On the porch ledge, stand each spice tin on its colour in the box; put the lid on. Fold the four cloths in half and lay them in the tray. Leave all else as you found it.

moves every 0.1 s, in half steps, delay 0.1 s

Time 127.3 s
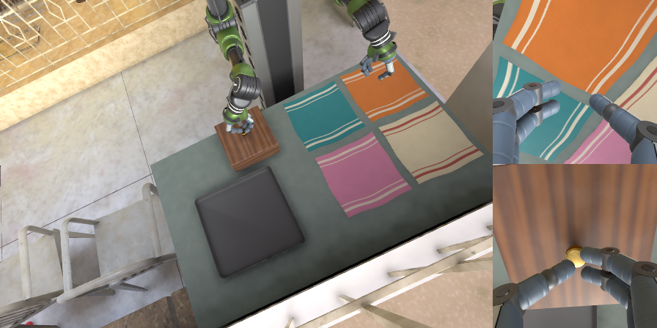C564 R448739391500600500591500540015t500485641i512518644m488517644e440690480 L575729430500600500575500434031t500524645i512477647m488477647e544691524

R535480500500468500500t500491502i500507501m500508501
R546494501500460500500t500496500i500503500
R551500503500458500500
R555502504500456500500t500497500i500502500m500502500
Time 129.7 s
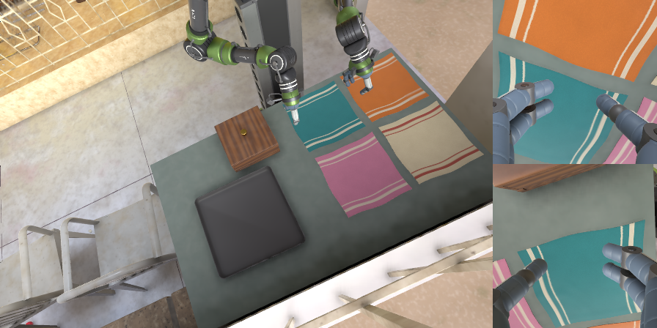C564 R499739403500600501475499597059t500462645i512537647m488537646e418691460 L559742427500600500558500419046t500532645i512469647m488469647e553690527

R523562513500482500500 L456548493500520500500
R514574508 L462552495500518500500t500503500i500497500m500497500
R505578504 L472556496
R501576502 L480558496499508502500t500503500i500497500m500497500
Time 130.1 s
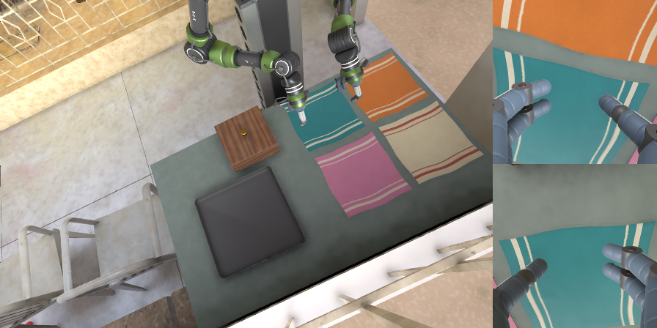C564 R503749405500600501466499594059t500461645i512537647m488537646e418691457 L552750425501600500549500413052t500535645i512466647m488467647e558690526

R499566502 L488556498
R499558502 L492552500t500503500i500497500m500497500
R499544502 L496542501
R499534502 L498532501
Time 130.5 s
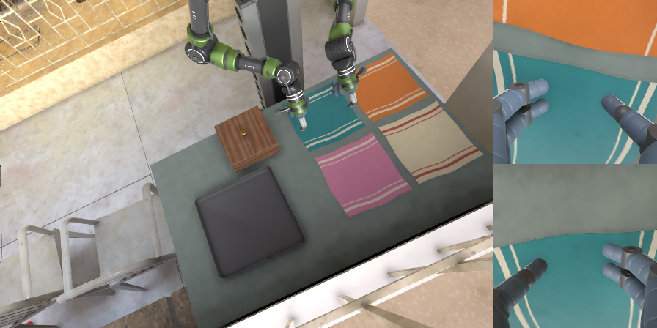C564 R503760405500600501465499594059t500461645i512537647m488537646e419692457 L550759425500600501547500412057t500538645i512464647m488464647e559691524

R500520500 L499520502
hold
hold
hold
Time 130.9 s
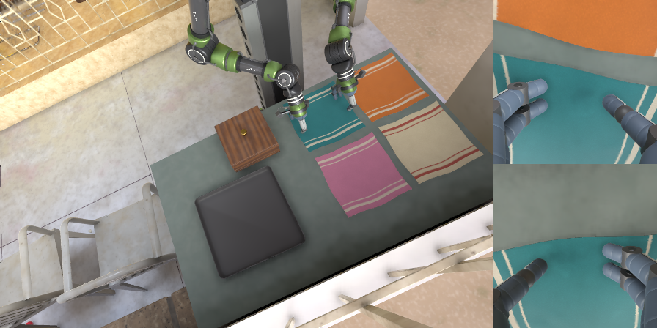C564 R503763405500600501465499594059t500461645i512537647m488537646e420692457 L550762425500600500547500412059t500539645i512463647m488463647e559691524

hold
R499504502 L500506500
R499510502 L500514500
R499514502 L500520500
R500514500 L500518500
R500510500 L500514500
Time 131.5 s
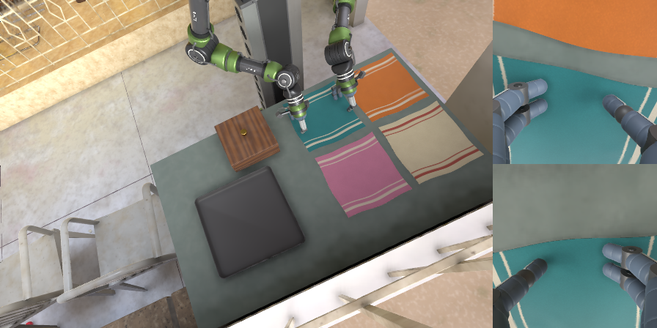C564 R503764405500600501465499594059t500461645i512537647m488537646e420692457 L550764425500600500547500412059t500539645i512463647m488463647e559691523

R500508500 L500510500
R500508500 L500506500
L499508502
L500506500m500499500
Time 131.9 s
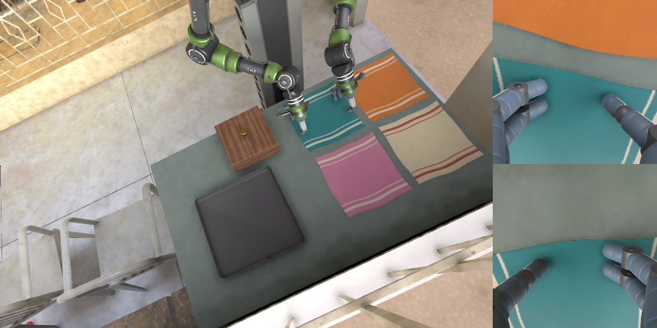C564 R503765405500600501465499594059t500461645i512538646m488537646e420692457 L550765425500600500547500412059t500539645i512463646m488463647e559691523

R500506500
R500504500t500504500i500497500m500497500 L500504500t500496500i500503500m500503500
Rt500513498i500490499m500490499 Lt500487498i500510499m500510499
Rt500521495i500484497m500484497 Lt500479495i500516497m500516497
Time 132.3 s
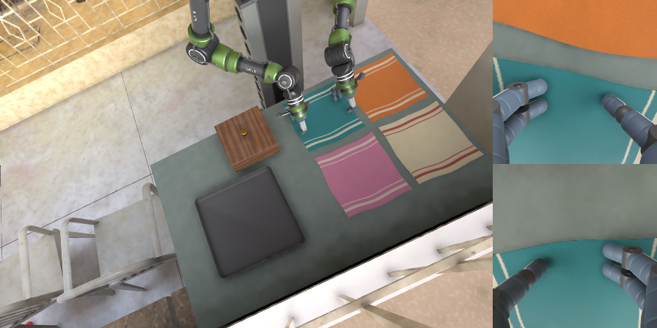C564 R503766405500600501465499594057t500463645i512537646m488537646e420692457 L550765425500600500547500412058t500538645i512463646m488463646e559691523

Rt500519495i500482497m500483497 Lt500479495i500518497m500517497
R501504498t500513497i500484498m500486498 Lt500485496i500516497m500515497
Rt500504500i500492500m500493500 Lt500495500i500509500m500507500
R500502500t500499502i500497501m500498501 L500502500t500501502i500504501
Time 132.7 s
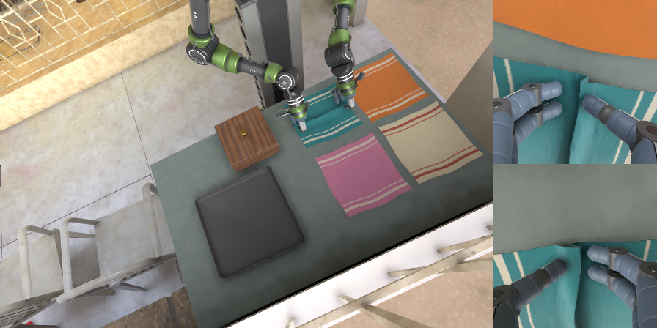C564 R503766405500600501465499594019t500484641i512521644m488520644e420692457 L550766425500600500547500412018t500515640i512480643m488481643e559691523

R499504502t500497503 L499504502t500503503i500500502m500500502
Rt500497502i500500501m500501501 L499506502t500503503
R500506500t500497502 L500508500t500503502m500499501
Ri500501502m500502502 L500508500
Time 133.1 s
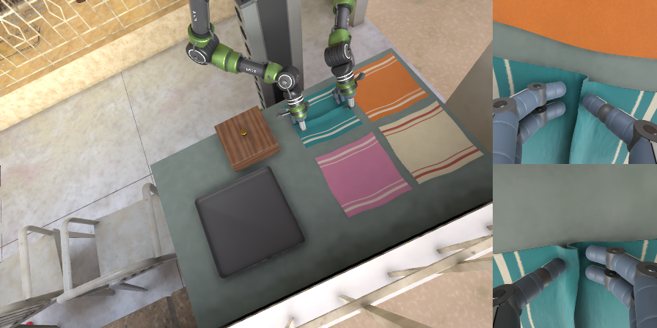C564 R503766406500600501465499594021t500481643i512520644m488518644e420692456 L550766425500600500547500412018t500517643i512482645m488483645e559691523

Rm500503502 L500506500i500498502m500498502
Rt500496502i500502502m500504502 Lt500504502i500497502m500497502
R500506500t500493501i500505501m500507501 Lt500508502i500493502m500493502
Rt500489501i500509501m500511501 L500506500t500512502i500489502m500488502
R500504500t500488501i500510501m500511501 L500504500t500513502i500487502m500487502
Rt500489502i500511502m500511502 Lt500514501i500487501m500486501
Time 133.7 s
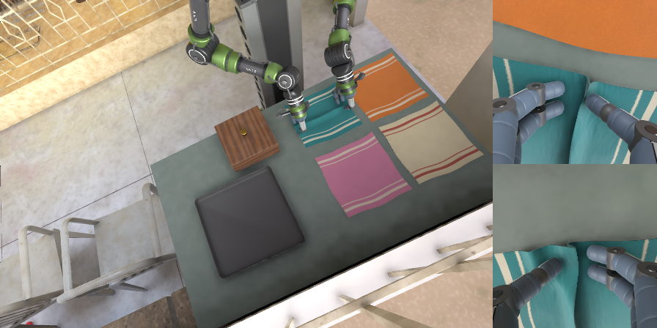C564 R503766405500600500465500594029t500476644i512522645m488522645e420692456 L550766425500600500547500412026t500522644i512480645m488480646e559691523

R498504501t500491502i500511502m500510502 Lt500510501i500487501m500486501
Rt500492501i500510502m500510502 Lt500508501i500488501m500487501
Rt500493501i500510502m500509501 Lt500506501i500489502m500489501
Rt500503500i500500501m500499501 Lt500498500i500500501m500500501
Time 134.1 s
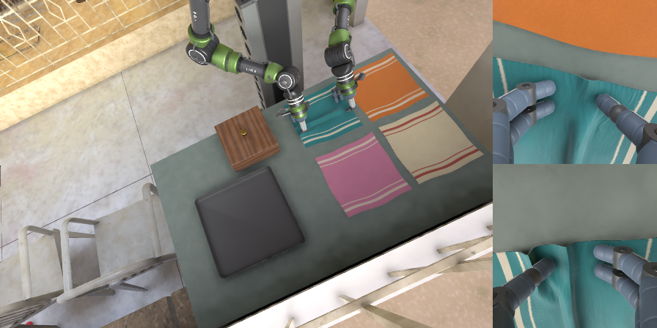C564 R503766405500600500465500594043t500468645i512528646m488528646e420692456 L550766425500600500547500412045t500532645i512471646m488470646e559691523

Rt500513497i500493499m500492499 Lt500488497i500509499m500510499
Rt500521494i500487497m500486497 Lt500479494i500515497m500517497
Rt500521493i500485496m500483496 Lt500479493i500517496m500518496
Rt500515495i500486497m500484496 Lt500485495i500515496m500517496
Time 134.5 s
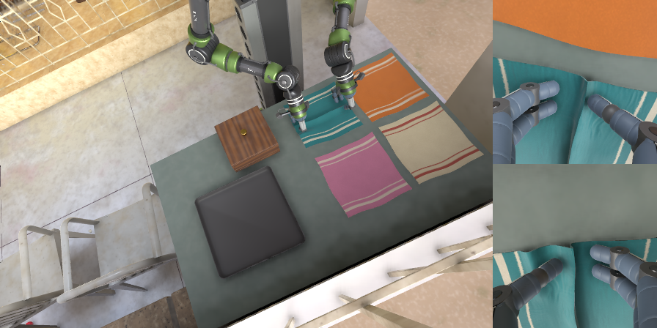C564 R503766406500600501465499594022t500482642i512522645m488522645e420692457 L550766425500600501547501412024t500518642i512479644m488477645e559691523

Rt500505500i500493499m500492499 Lt500494500i500509499m500509499
R501502498t500498503i500498501m500498501 Lt500501503i500502501m500503501
R499504502t500495504i500501502m500502502 L499502502t500518507i500486505m500486505
R499500502t500495503i500502502m500503502 L499500502i500485504m500486504
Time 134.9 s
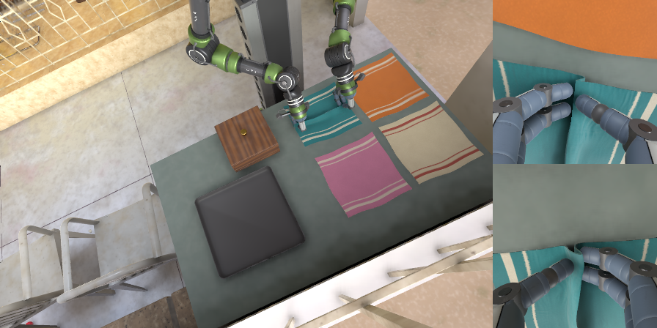C564 R503766405500600501465499594006t500490641i512513643m488512643e420692457 L550766425500600500547500412005t500511641i512489643m488489643e559691523

R499500502t500498502i500501502m500502502 L499500502t500515504i500483504m500484504
Lt500511502i500486503m500487502
Rm500501501 Lt500509501i500488502m500488501
Rt500501500i500500501m500500501 Lt500507501i500490502m500490501
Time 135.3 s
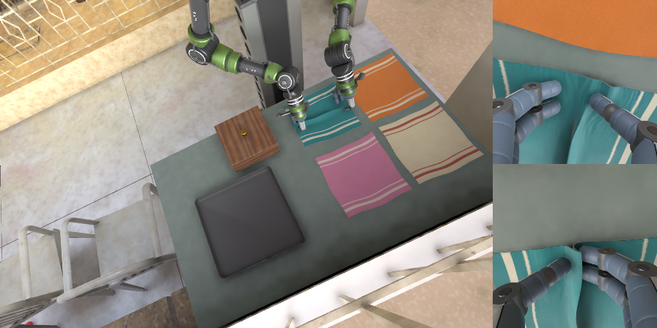C564 R503766405500600500465500594008t500487643i512512644m488512645e420692456 L550765425500600500547500412032t500525645i512477646m488476646e559691523

Lt500506501i500490502m500492501
Rt500499501i500501501m500501501
Rt500503499i500498500m500498500 Lt500505501m500496501
R500504500t500510496i500493498m500492498 Li500491502
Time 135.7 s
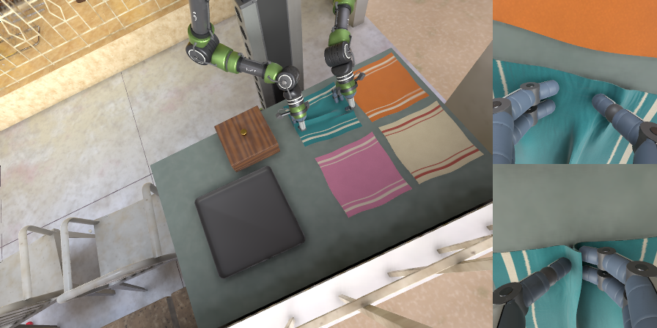C564 R503766405500600501465500594007t500488644i512512645m488512645e420692456 L550765425500600500547500412038t500527645i512475646m488471646e559691523

R500506500t500516492i500488495m500488495 Lt500504501m500498501
Rm500488495
Rt500511495i500489496 L501508502m500499501
Lt500503501
L501506502m500500501
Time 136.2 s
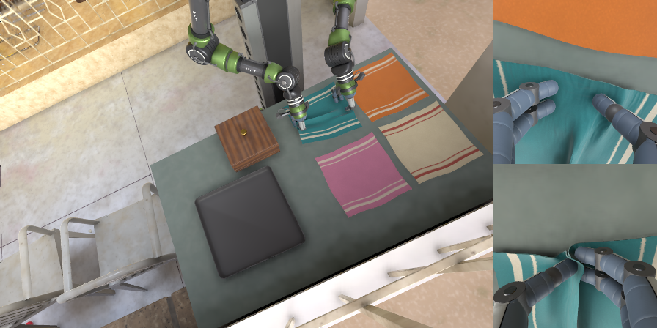C564 R503766406500600501465499594000t500494641i512509644m488508644e420692457 L550765425500600500547500412038t500528646i512474646m488472647e559691523

R501506498m500489496
Lm500501501
Lt500502501i500493502
Rt500511495 Lt500499500i500499500m500501500
Lt500491497i500507498m500507498
R501504498 Lt500482494i500514496m500514496
Ri500489496 Lt500478492i500518495m500518495
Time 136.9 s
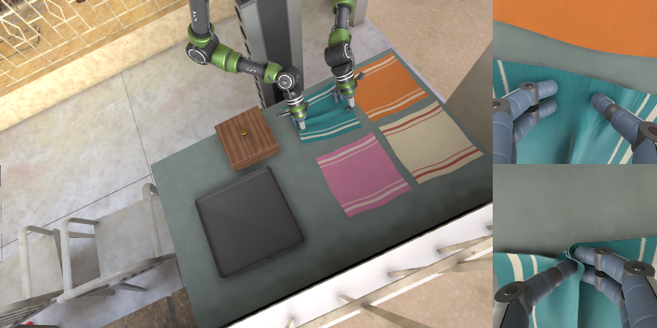C564 R503766406500600501465499594000t500494641i512509644m488508644e420692457 L550765425500600500547501412032t500524645i512474646m488474646e559691523

Lt500483494i500516496m500516496
R500506500 L501504498t500489496i500512497m500512497
Lt500495500i500507499m500507499
Rm500488495 L500504500t500499501i500503500m500503500
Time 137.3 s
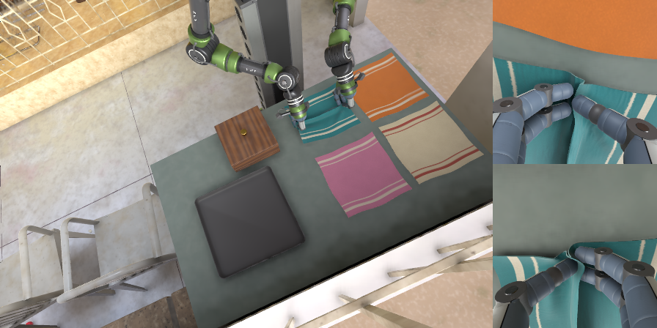C564 R503766406500600501465499594000t500494641i512509644m488509644e420692457 L550766425500600500547500412000t500506639i512490643m488490643e559691523

L500506500t500502503i500500501m500500501
R501504498 Lt500504503i500499501m500499501
R501506498 Lt500505504i500498502m500498502
Lt500505503
Lt500503502
hold
L500506500t500499499i500501500m500502500
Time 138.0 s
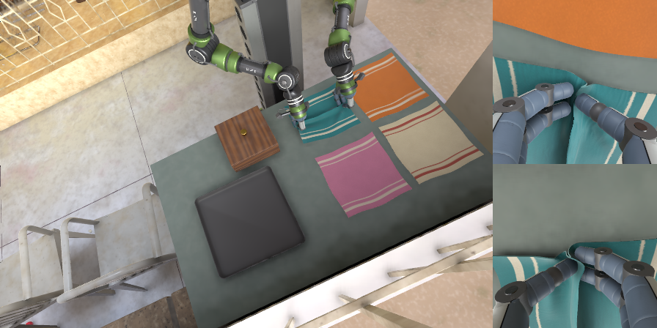C564 R503766406500600501465499594000t500494641i512509644m488508644e420692456 L550766425500600500547500412003t500509643i512490644m488489644e559691523

Lt500492496i500507498m500507498
Lt500486493i500511496m500512496
R501504498 L501506498
hold
R501506498 Li500510496
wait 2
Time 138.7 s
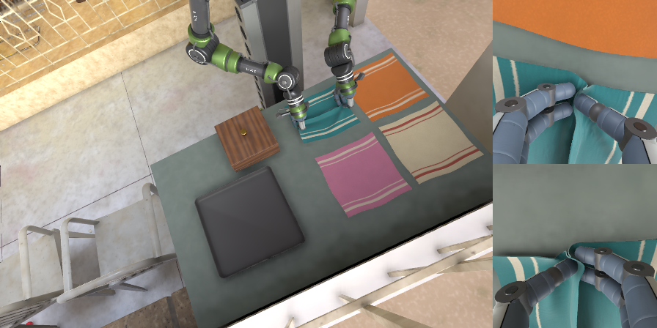C564 R503766406500600501465499594000t500494641i512509644m488508644e420692456 L550766425500600500547500412000t500508642i512492644m488491644e559691523

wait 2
R501500498 L501500498
R501492498 L501494498
R501482498 L500482500
R500470500t500512494i500489495 L500472500
R499458502 L499460502m500511495
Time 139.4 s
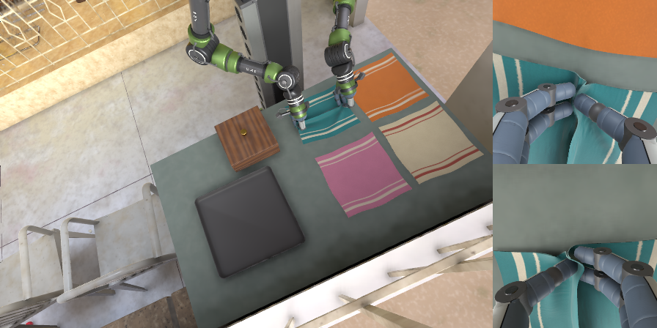C564 R503765405500600501465499594000t500494641i512508644m488508644e420692457 L550765425500600500547500412000t500508642i512492644m488491644e559691523

R499450502 L499452502i500510496
R499440502 L501440502
R500434500 L500432500
R500426500 L500426500t500487494
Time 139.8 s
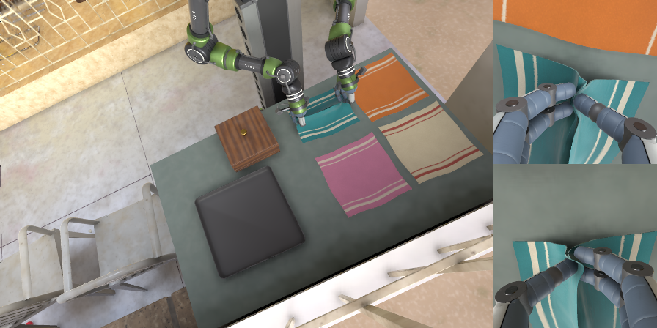C564 R503757405500600501465500594000t500494641i512508644m488508644e419692457 L550757425500600500547500412000t500508642i512492644m488491644e559691524

R500420500 L500420500
R500416500 L500418500
R501416498 L501416498t500486493
R503420490 L505422491
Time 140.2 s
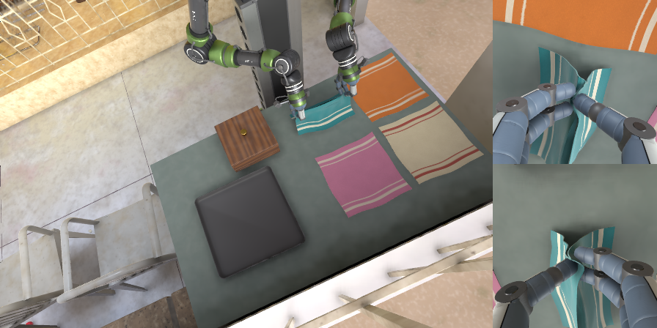C564 R503744405500600500465500594000t500494641i512508644m488508644e418691457 L550744425500600500547500412000t500507642i512492644m488491644e559690525

R508428479 L508428479
R515438465 L516438467
R521448452 L522446454
R529456440 L528456442
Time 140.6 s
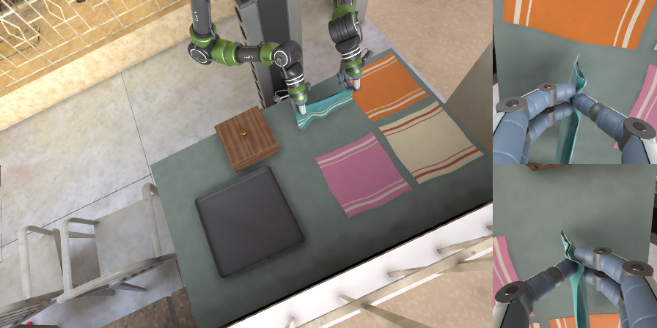C564 R504733402500600501465500594000t500494641i512508644m488508644e422693457 L551733422500600500547500412000t500507642i512492644m488491644e557692522

R531464432 L530464434
R532472428 L531472430
R533480426498500501500 L532480428
R533488424 L533486426
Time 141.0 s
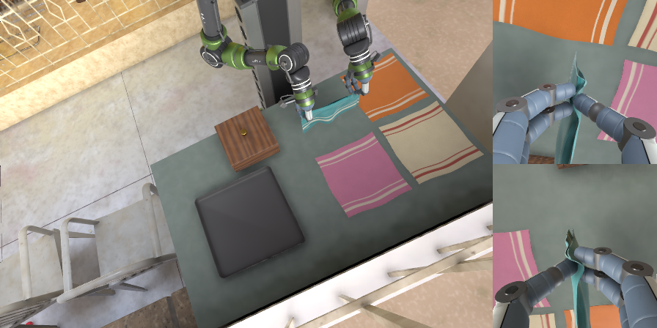C564 R509727391500600501465499594000t500494641i512508644m488508644e433696454 L556728411500600500547501412000t500507642i512492644m488491644e553695511

R533494424 L533492424
R534496422 L535496425
R534498422 L536498423
R534498422 L536498423
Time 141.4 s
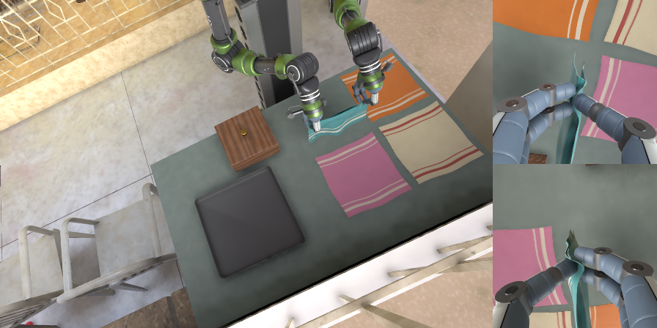C564 R515726379499600500465500594000t500494641i512508644m488508644e444698448 L561726399500600501547501412000t500507642i512492644m488491644e551698498

R534498422 L533498424
R534498422 L533500424
R534498422 L533500424
R536498423 L535498425
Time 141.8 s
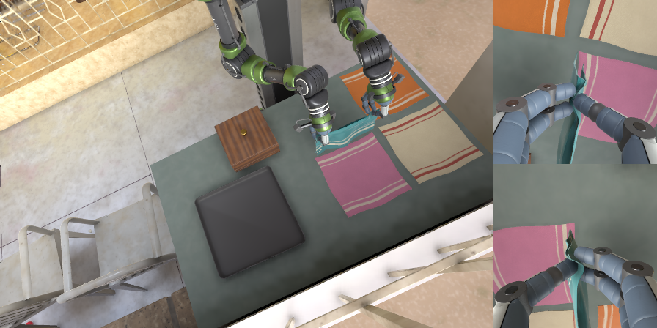C564 R520726366499600500465500594000t500494641i512508644m488508644e454698440 L567726387500600501547501412000t500507642i512492644m488491644e552698485

R533498424 L534498427
R532498428 L534498429
R531498432 L531498432
R527498437 L527498439
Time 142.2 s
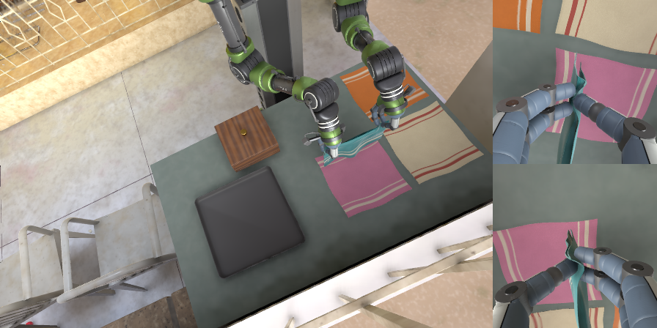C564 R526726354499600500465500594000t500494641i512508644m488508644e462697431 L572727375500600501547501412000t500507642i512492644m488491644e553697473

R525498445 L524498447
R520498454 L520498456
R515498463 L517498463
R513498470 L513498470
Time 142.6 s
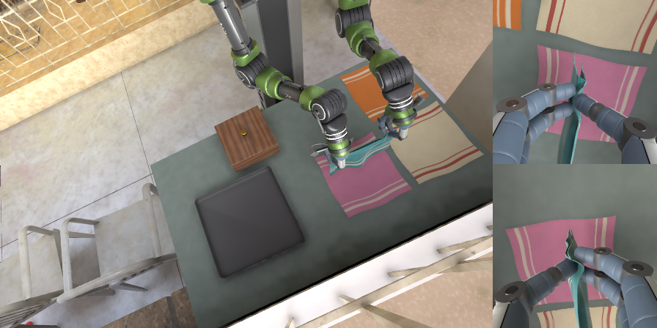C564 R530726345499600500465500594000t500494641i512508644m488508644e468695424 L576726366500600501547501412000t500507642i512492644m488491644e555695464

R508498479 L511498478
R506498487
hold
L500498500
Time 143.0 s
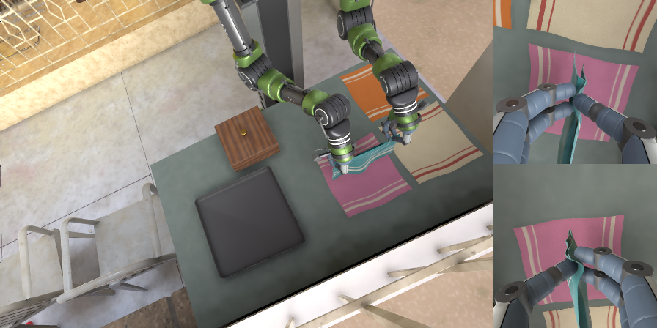C564 R531726342500600500465500594000t500494641i512508644m488508644e470694421 L578726362500600501547501412000t500507642i512492644m488491644e556694460

hold
hold
hold
hold
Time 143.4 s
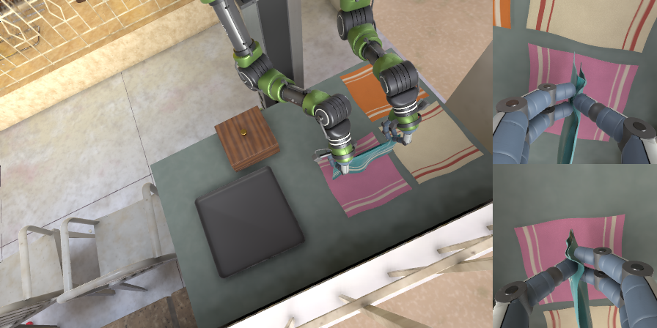C564 R531726341500600500465500594000t500494641i512508644m488508644e470694421 L578726362500600500547500412000t500507642i512492644m488491644e556694460

R497498503
hold
hold
hold
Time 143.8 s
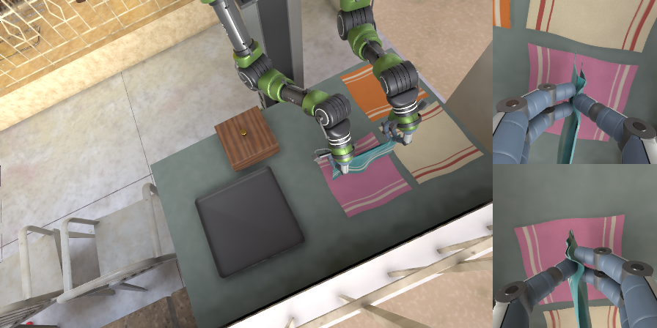C564 R531726342500600500465500594000t500494641i512508644m488508644e470694421 L578726362500600500547500412000t500507642i512492644m488491644e556694460

hold
hold
B500498500
B501492500
B502484500
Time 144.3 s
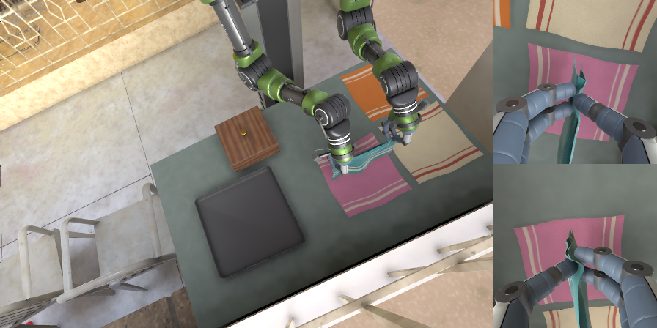C564 R531726341499600500465500594000t500494641i512508644m488508644e470694421 L578726362500600500547500412000t500507642i512492644m488491644e556694460

B503474500
B503465499
B504457499
B505451499
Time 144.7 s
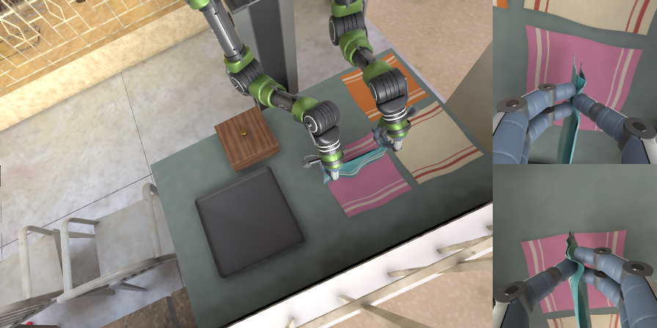C564 R521726336499600500466500594000t500494641i512508644m488508644e462694416 L568727356500600500547500412000t500507642i512492644m488491644e548694455

B506444500
B507439500
B507435500
B507432499
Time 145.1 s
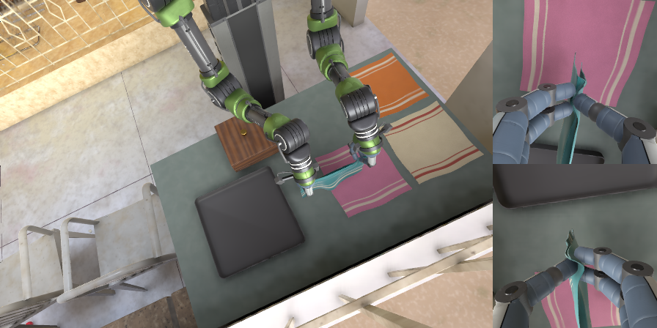C564 R500726324499600500466500594000t500494641i512508644m488508644e442694405 L547726344500600500547500412000t500507642i512492644m488491644e528694444

B507429499
B508427499
B508428499
B507429499
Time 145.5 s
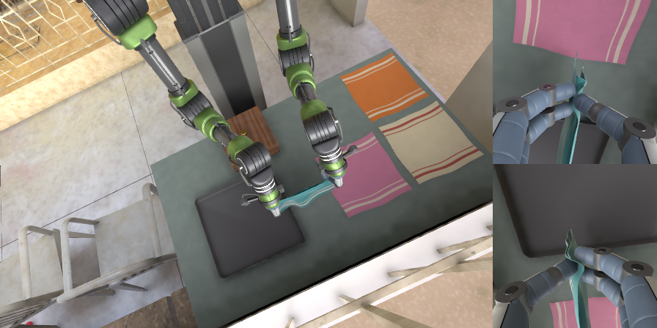C564 R474726309500600500466500594000t500494641i512508644m488508644e417694390 L521726329500600500546500411000t500507642i512492644m488491644e503694429

B507432499
B507436499
B507441499
B505446499
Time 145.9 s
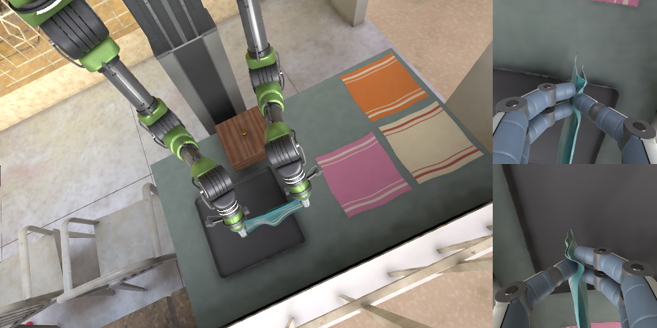C564 R447726293500600500466500594000t500494641i512508644m488508644e387694373 L494726313500600500546500411000t500507642i512492644m488491644e473694411

B505453500
B504460500
B504468500
B502476499
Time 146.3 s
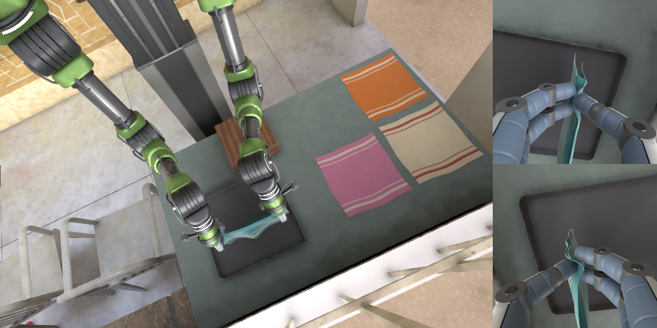C564 R432726285500600500466500594000t500494641i512508644m488508644e374694366 L480726305500600501546500411000t500507642i512492644m488491644e461694404

B501486500
hold
hold
hold
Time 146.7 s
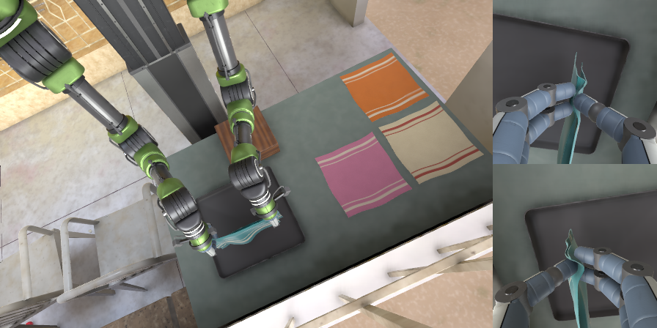C564 R428726283500600500466500594000t500494641i512508644m488508644e368694363 L475726303500600501546500411000t500507642i512492644m488491644e454694401

hold
hold
hold
hold
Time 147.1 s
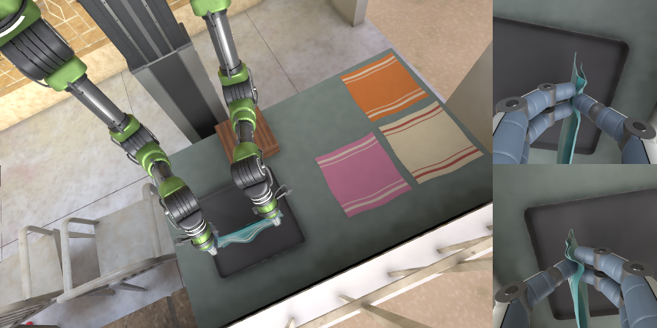C564 R429726283499600500466500594000t500494641i512508644m488508644e368694363 L476726303500600500546500411000t500507642i512492644m488491644e455694401

hold
hold
hold
hold
